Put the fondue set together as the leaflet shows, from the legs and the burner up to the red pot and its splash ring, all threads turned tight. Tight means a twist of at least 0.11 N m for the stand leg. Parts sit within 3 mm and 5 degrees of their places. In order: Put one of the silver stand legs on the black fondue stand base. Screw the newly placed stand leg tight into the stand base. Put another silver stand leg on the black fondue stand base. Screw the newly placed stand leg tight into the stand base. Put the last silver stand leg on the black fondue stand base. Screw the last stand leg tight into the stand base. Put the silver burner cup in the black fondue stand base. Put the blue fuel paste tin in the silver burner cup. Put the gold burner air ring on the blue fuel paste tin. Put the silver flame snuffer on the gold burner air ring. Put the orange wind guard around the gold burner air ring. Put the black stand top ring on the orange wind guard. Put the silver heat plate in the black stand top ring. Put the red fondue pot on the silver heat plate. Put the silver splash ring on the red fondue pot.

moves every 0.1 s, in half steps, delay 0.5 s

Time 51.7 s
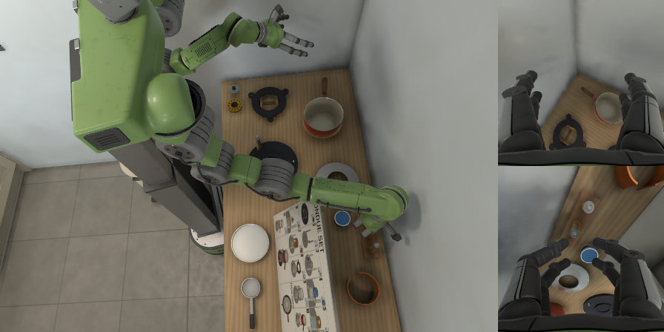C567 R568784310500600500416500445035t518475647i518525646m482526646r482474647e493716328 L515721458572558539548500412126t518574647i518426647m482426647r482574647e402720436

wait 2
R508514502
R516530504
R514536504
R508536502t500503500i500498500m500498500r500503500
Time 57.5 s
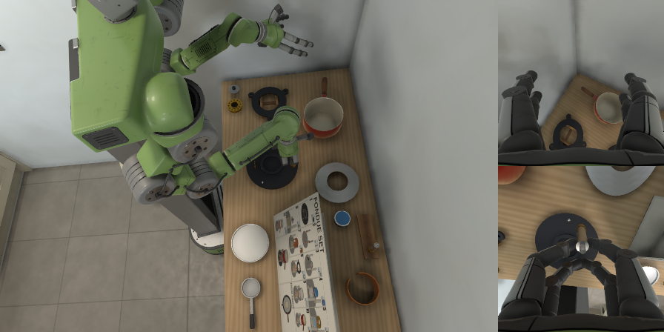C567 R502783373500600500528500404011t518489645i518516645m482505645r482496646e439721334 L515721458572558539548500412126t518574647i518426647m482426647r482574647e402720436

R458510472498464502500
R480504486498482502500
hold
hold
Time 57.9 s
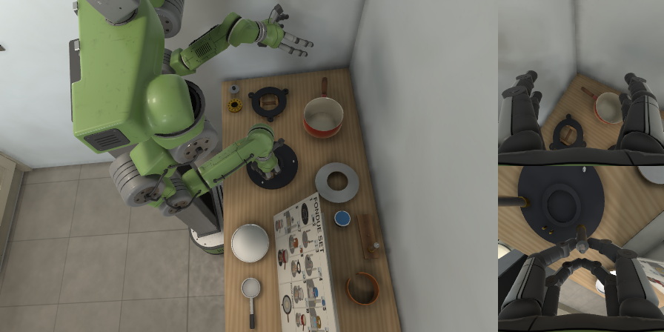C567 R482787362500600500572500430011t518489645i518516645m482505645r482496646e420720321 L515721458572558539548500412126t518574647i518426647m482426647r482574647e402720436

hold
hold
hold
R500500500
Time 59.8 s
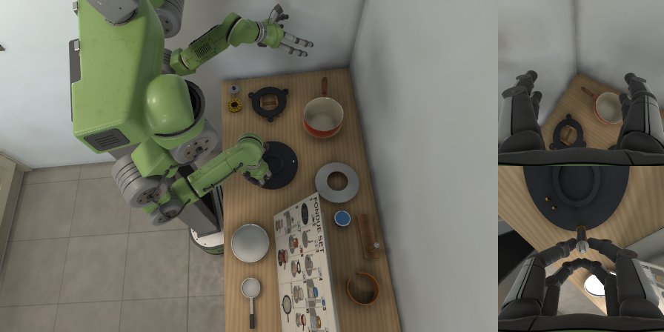C567 R476791358500600500586500448011t518489645i518516645m482505645r482496646e412722315 L515721458572558539548500412126t518574647i518426647m482426647r482574647e402720436

R498508502
R500508502
hold
R500498500
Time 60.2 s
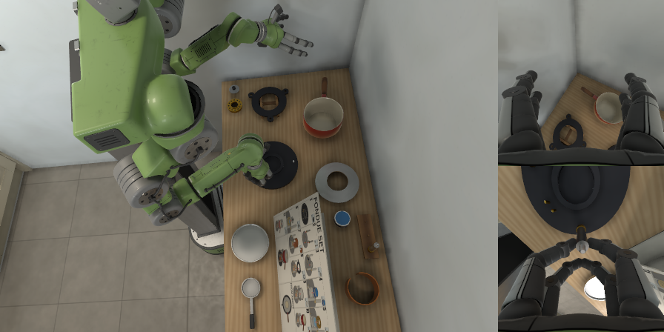C567 R476793359500600500586500448011t518489645i518516645m482505645r482496646e413723316 L515721458572558539548500412126t518574647i518426647m482426647r482574647e402720436

hold
hold
hold
hold
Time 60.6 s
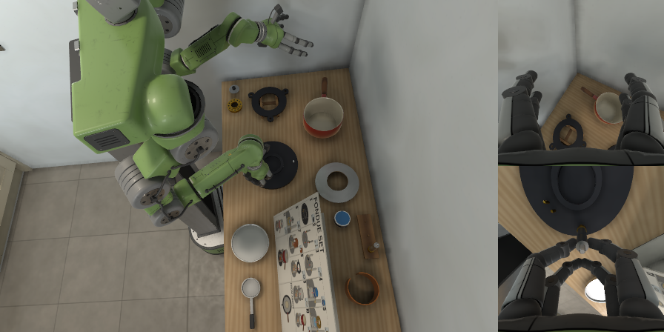C567 R476795359500600500585500448011t518489645i518515645m482505645r482496646e413724315 L515720458572558539548500412126t518574647i518426647m482426647r482574647e402720436

hold
R494500506500550500500
R490500512500598500500
R492500516500616500500
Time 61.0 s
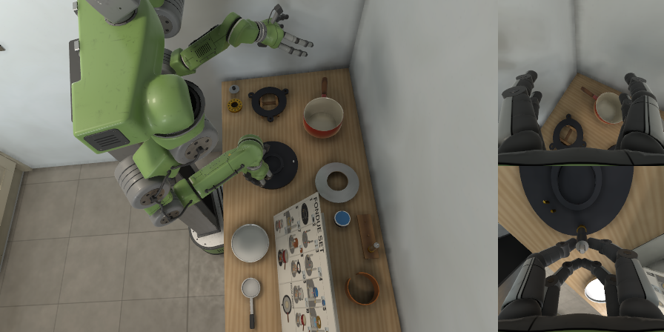C567 R476795359500600500586500448011t518489645i518515645m482505645r482496646e413724315 L515721458572558539548500412126t518574647i518426647m482426647r482574647e402720436

R494500518500620502500
R498500518500620500500
R502500518500618500500
R506500518502618500500
R508500516502620500500
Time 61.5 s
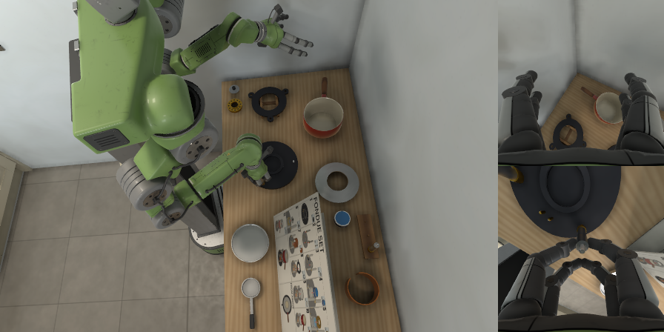C567 R475795360501600500562500422011t518489645i518515645m482505645r482496646e414725313 L515720458572558539548500412126t518574647i518426647m482426647r482574647e402720436

R512500514500620500500
R514500510500618502500
R516500508500618500500
R516500504500620500500
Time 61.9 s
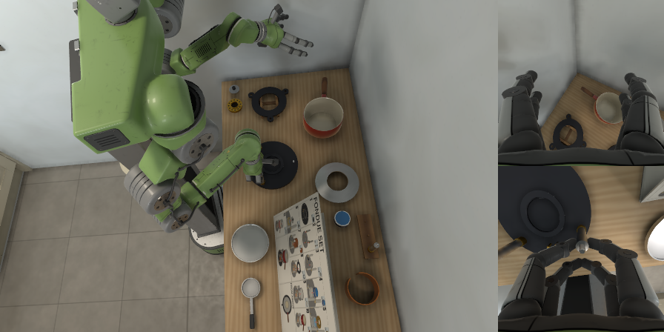C567 R474795364501600500479500402011t518489645i518515645m482505645r482496646e418728312 L515721458572558539548500412126t518574647i518426647m482426647r482574647e402720436

R516500500500620500500
R516500496500618500500
R514500492500618500500
R512500490500614500500
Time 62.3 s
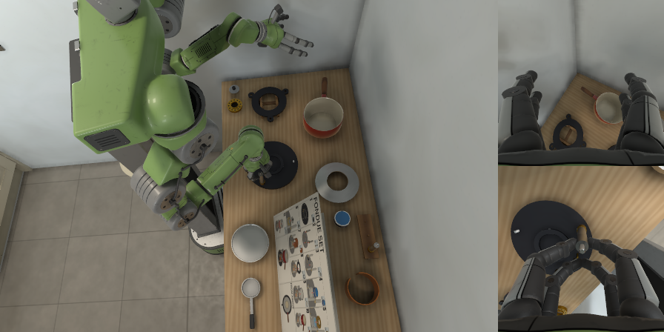C567 R477795367500600500411500455011t518489645i518515645m482505645r482496646e421732314 L515721458572558539548500412126t518574647i518426647m482426647r482574647e402720436

R506500492500588500500
R502500494500558500500
R502500496500542500500
R500500496500538500500
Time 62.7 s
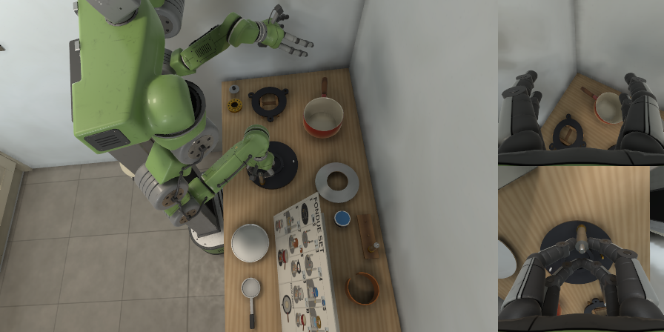C567 R481795367500600500408500540011t519488645i518515645m482505645r482496646e422734318 L515721458572558540548500412126t518574647i518426647m482426647r482574647e402720436

R500500496500538500500
R500500496500540500500
R500500496500540500500
R500500496500540500500
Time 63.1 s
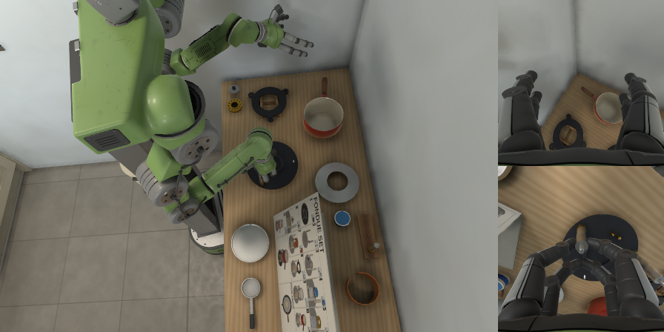C567 R483795365500600500452500588011t518488645i518515645m482505645r482496646e421735320 L515721458572558540548500412126t518574647i518426647m482426647r482574647e402720436

R498500496500540500500
R498500496500538500500
R498500496500538500500
R498500496500544500500
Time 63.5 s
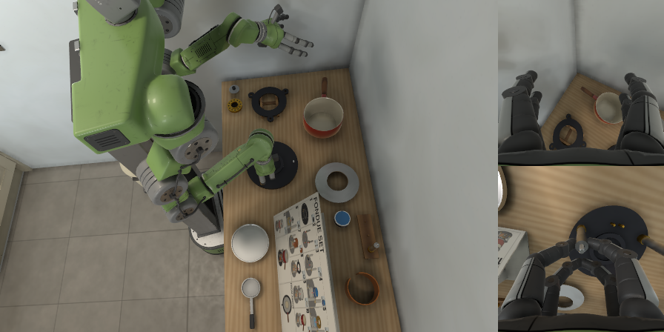C567 R483795363500600500480500598011t518488645i518515645m482505645r482496646e420736321 L515721458572558540548500412126t518574647i518426647m482426647r482574647e402720436

R496500492500572500500
R492500488500602500500
R488500490500616500500
R486500492500612500500t500522489i500468482m500469479r500533477
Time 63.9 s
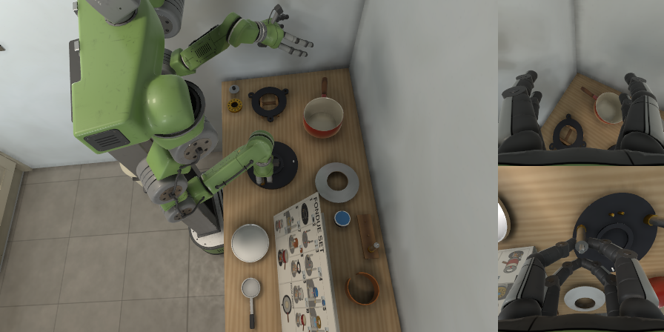C567 R483795362500600500509500600011t518488645i518515645m482505645r482496646e419736321 L515720458572558540548500412126t518574647i518426647m482426647r482574647e402720436

R490500496500570500500t500508497i500488496m500488495r500513494
R496500500500526500500t500499500i500500501m500501500r500499500
Rt500499500i500501500e502512496
Rt500499499i500501499m500501499r500499499
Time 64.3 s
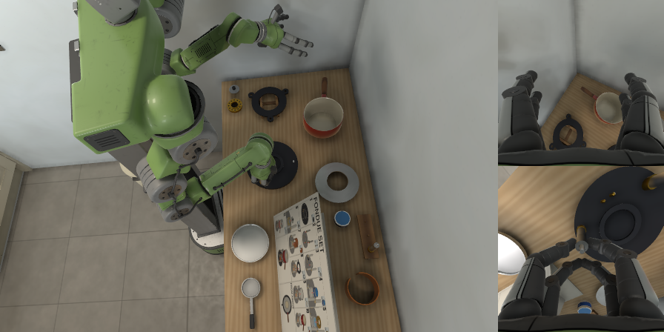C567 R482795360499600500558500581011t518488645i518515645m482505645r482496646e416736321 L515720458572558540548500412126t518574647i518426647m482426647r482574647e402720436

Rt500499499i500502499m500501499r500499499e504510498
Rt500495500i500505500m500506500r500494500e504510498
Rt500492501i500508501m500511501r500487501
Rt500494501i500506501m500511501
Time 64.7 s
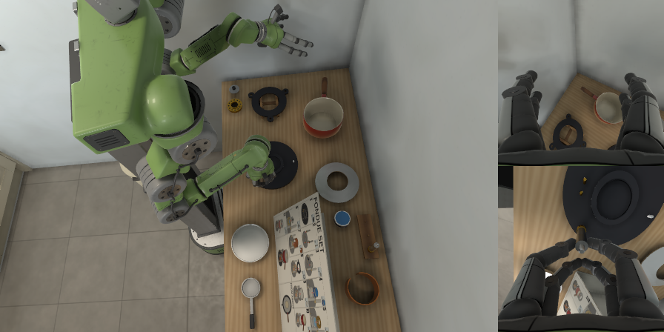C567 R480795359500600501592500540013t518487646i518516646m482507646r482495647e414735320 L515720458572558540548500412126t518574647i518426647m482426647r482574647e402720436

Rt500498501i500502501r500491500
R502500500500492500500t500501500i500498500
R508500504500452500500i500496500
R512500508500412500500i500497500
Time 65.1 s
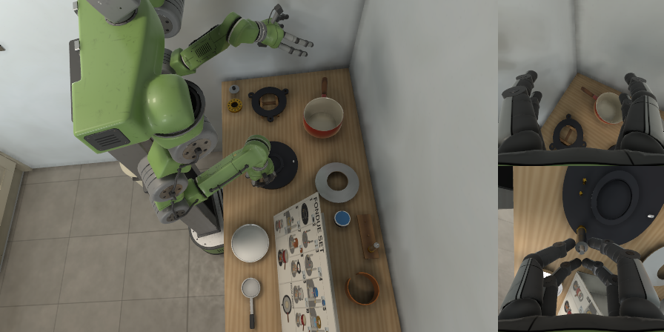C567 R480795359500600501592500540019t518484645i518519645m482509646r482492646e414735320 L515721458572558539548500412126t518574647i518426647m482426647r482574647e402720436

R512500512500392500500
R510498514500388500500
R508498516500388500500
R504500518500388500500
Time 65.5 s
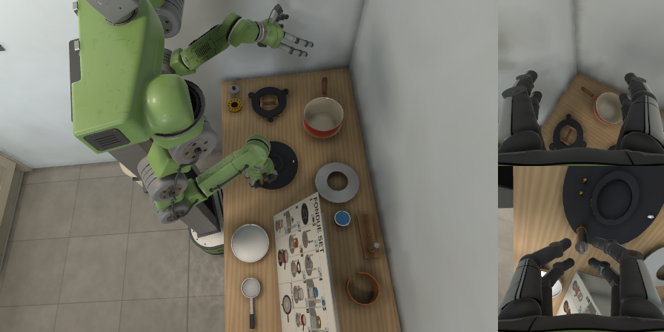C567 R480795359500600501591500542029t518479647i518523646m482520647r482480647e414735320 L515721458572558539548500412126t518574647i518426647m482426647r482574647e402720436

R500500518500388500500
R496500516500388500500
R492500514502388500500
R488498514502388500500
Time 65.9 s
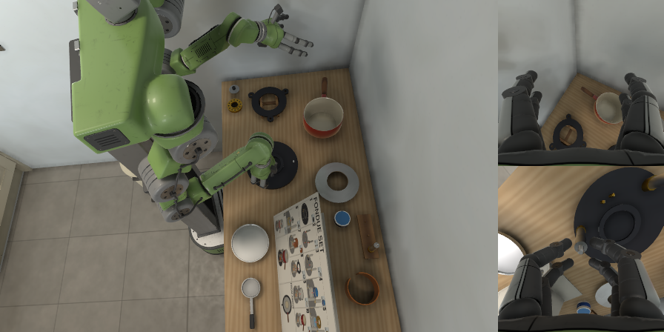C567 R483795361499600500529500596025t518479646i518521646m482520647r482480647e419736321 L515721458572558539548500412126t518574647i518426647m482426647r482574647e402720436

R486498512500388500500
R484500508500388500500
R482500504500388500500
R482500502500388500500
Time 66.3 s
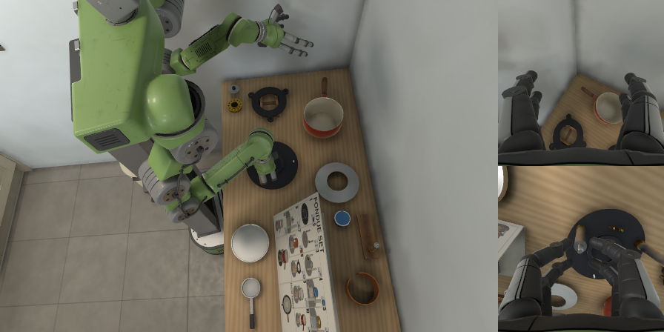C567 R483795365499600499457500590025t518479646i518521646m482520647r482480647e421736320 L515721458572558539548500412126t518574647i518426647m482426647r482574647e402720436

R484500498500388500500
R484500494502388500500
R484498492502388500500
R486498488500388500500
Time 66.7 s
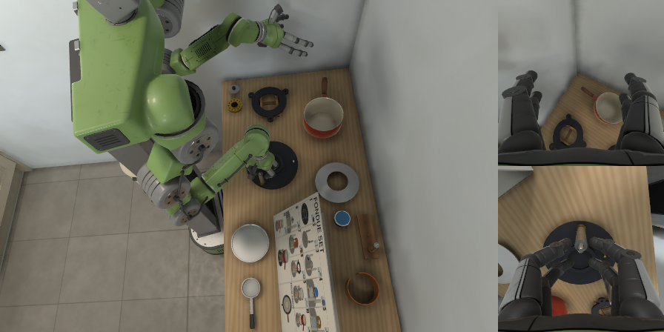C567 R480795367500600499404500528025t518479646i518521646m482520647r482480647e422735317 L515721458572558539548500412126t518574647i518426647m482426647r482574647e402720436

R490500486500388500500
R494502484500388500500
R496500484500390500500
R500500482500388500500
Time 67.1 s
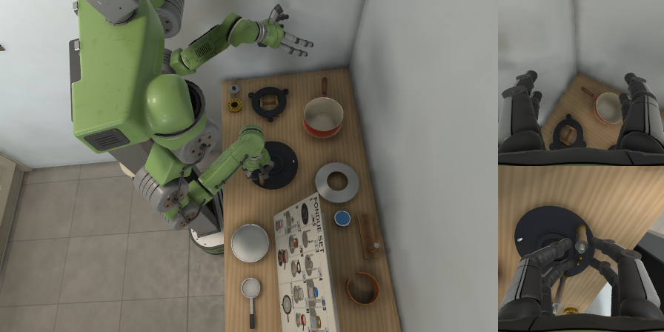C567 R476795367500600500415500447025t518479646i518521646m482520647r482480647e421732314 L515721458572558539548500412126t518574647i518426647m482426647r482574647e402720436

R504498482500388500500
R506498484500388500500
R510500486500388500500
R514500490500394500500t500502500i500498500m500497500r500503500
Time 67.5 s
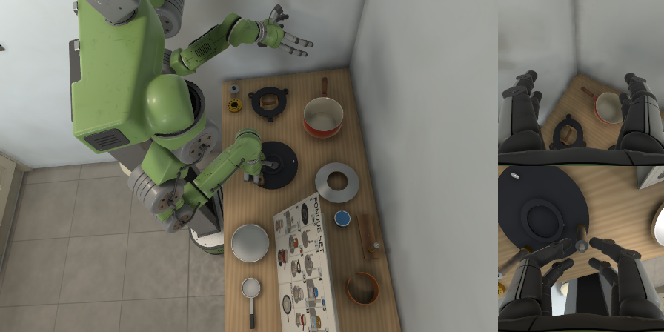C567 R474795364500600500482500402025t518479646i518521646m482520647r482480647e418729312 L515721458572558539548500412126t518574647i518426647m482426647r482574647e402720436

R510500494500434500500t500504500i500496500m500495500r500505500
R502500498500476500500i500496500m500495500
Rt500504500i500496500m500495500r500505500
Rt500504500i500500501m500495500r500505500
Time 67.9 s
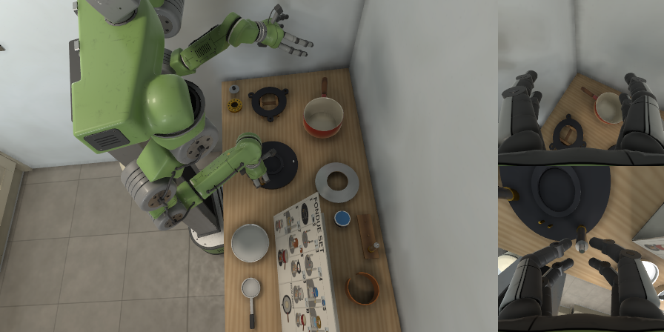C567 R475795360500600500561500421025t518479646i518521646m482520647r482480647e414726313 L515720458572558539548500412126t518574647i518426647m482426647r482574647e402720436

Rt500504500i500501500m500495500r500505500
Rt500504501i500500499m500495500r500505500
Rt500499500i500500499m500495500r500505500
Rm500495500r500505500
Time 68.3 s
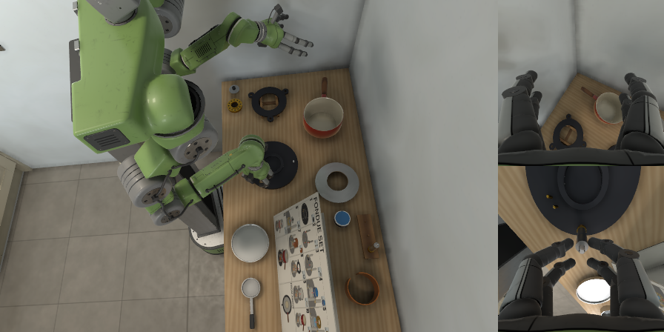C567 R476795359500600500592500460019t518483646i518518647m482516647r482483647e413726316 L515721458572558539548500412126t518574647i518426647m482426647r482574647e402720436

R502500500m500495500r500505500
Rt500507498i500492497m500492496r500508496
Rt500519492i500475489m500477486r500523486e498530496
Rt500529484i500462478m500464473r500536473e500530496
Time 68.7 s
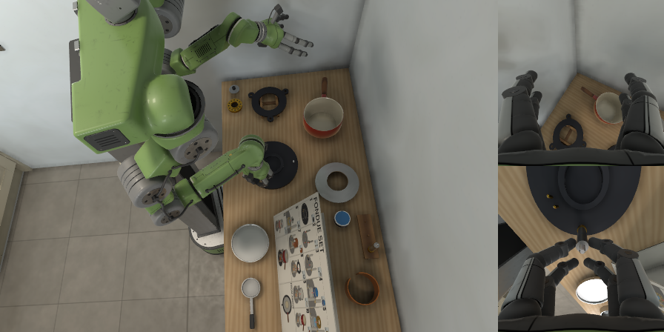C567 R476795359500600500592500461016t518487647i518519647m482511647r482489647e413725316 L515720458572558539548500412126t518574647i518426647m482426647r482574647e402720436

Rt500530482i500459474m500462470r500538470e500530496
Rm500462470e496530496
Re496530496
Re496530496
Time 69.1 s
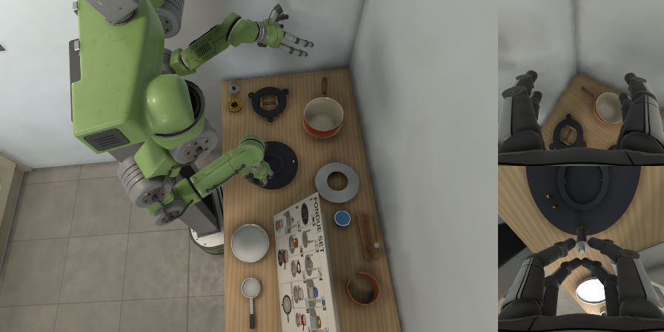C567 R477795359500600500592500460015t518486646i518517646m482506647r482493647e413726316 L515721458572558539548500412126t518574647i518426647m482426647r482574647e402720436

Re496530496
Re496530496
Re496530496
Re496530496
Re496530496
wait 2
R494498504500546500500
R490498510500594500500
R490498512500612500500
R492498514500614500500
R494498516500614500500
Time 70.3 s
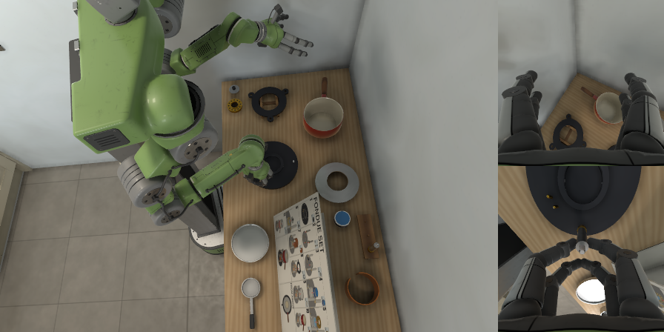C567 R476795359500600500592500460011t518489646i518515645m482504645r482495645e413726316 L515720458572558539548500412126t518574647i518426647m482426647r482574647e402720436

R498498518500614500500
R502498518500614500500
R504498516500614500500
R508498514500612500500
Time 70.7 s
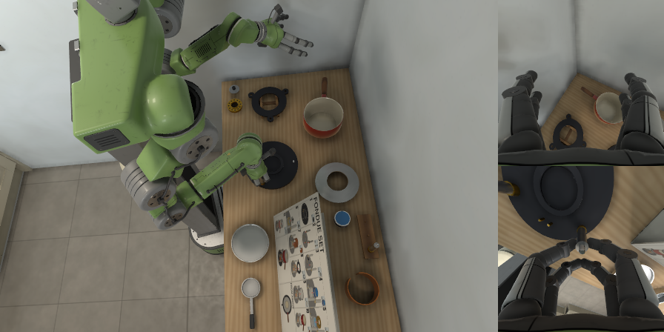C567 R475795361500600500549500413011t518489646i518515645m482504645r482495645e414727314 L515720458572558539548500412126t518574647i518426647m482426647r482574647e402720436

R510498514498614500500
R512498512498614500500
R514498508500612500500
R516498504500614500500
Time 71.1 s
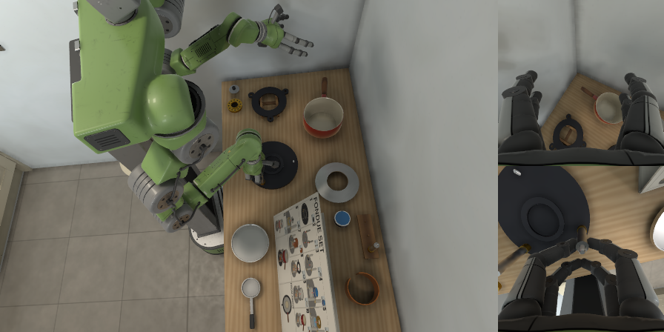C567 R475795365500600500457500410011t518489646i518515645m482504645r482495645e419730312 L515721458572558539548500412126t518574647i518426647m482426647r482574647e402720436

R516498502500608500500
R510498500500582500500
R506498500500554500500
R504498500500540500500
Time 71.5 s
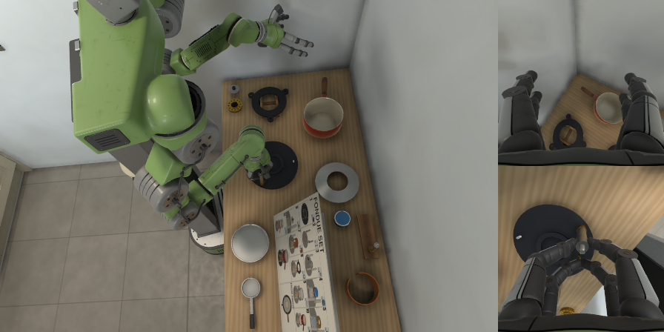C567 R477795367500600499407500462011t518489646i518515645m482504645r482495645e421733314 L515721458572558539548500412126t518574647i518426647m482426647r482574647e402720436

R504498500500538500500
R504498500500538500500
R504498500500536500500
R504498500500536500500
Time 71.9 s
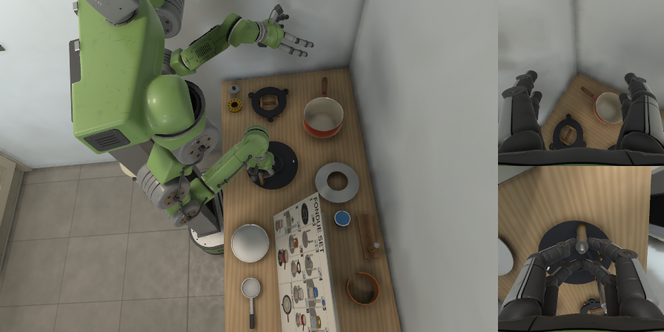C567 R480795367500600500405500530010t518489646i518515645m482504645r482495645e422735317 L515721458572558540548500412126t518574647i518426647m482426647r482574647e402720436

R504496498500538500500
R504496498500538500500
R498500504500486500500
hold
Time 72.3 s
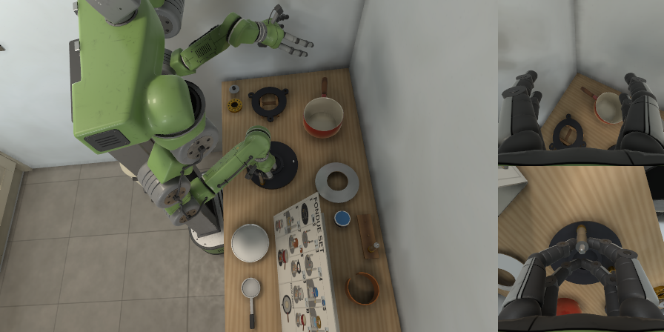C567 R482795366500600500417500555010t518489646i518515645m482504645r482495645e422736318 L515720458572558540548500412126t518574647i518426647m482426647r482574647e402720436

hold
hold
hold
R504500496500548500500
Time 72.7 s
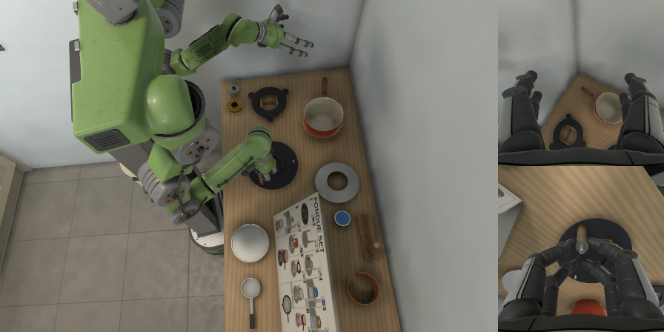C567 R482795365500600500432500574011t518489646i518515645m482504645r482495645e421736319 L515721458572558540548500412126t518574647i518426647m482426647r482574647e402720436

R508500488500596500500
R506500486500614500500
R504500484500616500500
R500500484500618500500
R496500484500618500500
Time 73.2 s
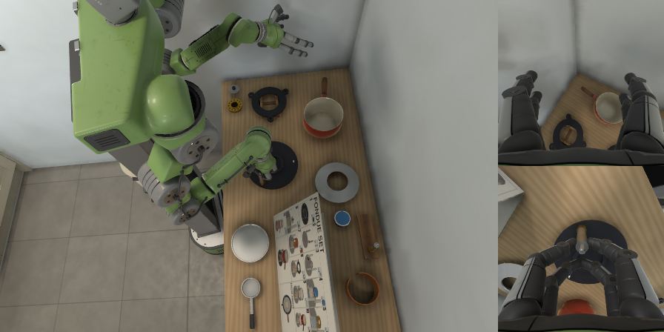C567 R482795366500600500424500565010t518489646i518515645m482504645r482495645e421736319 L515721458572558540548500412126t518574647i518426647m482426647r482574647e402720436

R494500484500618500500
R490500486500618500500
R488500490500618500500
R488500492500608500500t501523487i500468483m500470480r500530480
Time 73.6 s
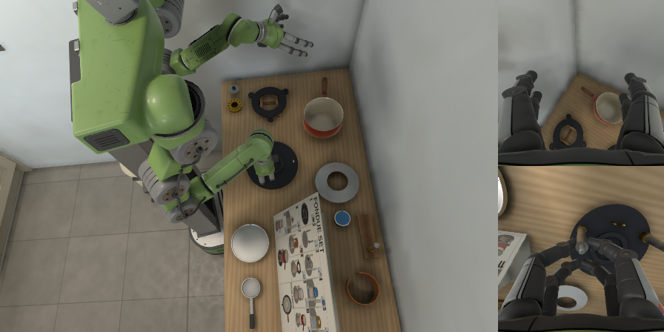C567 R483795363500600500491500600010t518489646i518515645m482504645r482495645e419737321 L515720458572558539548500412126t518574647i518426647m482426647r482574647e402720436

R492500496500568500500t500508497i500488496m500489495r500511495
Rt500499500i500500501m500501500r500499500
Rt500499500i500501500
Rt500499499i500502499m500501499r500499499
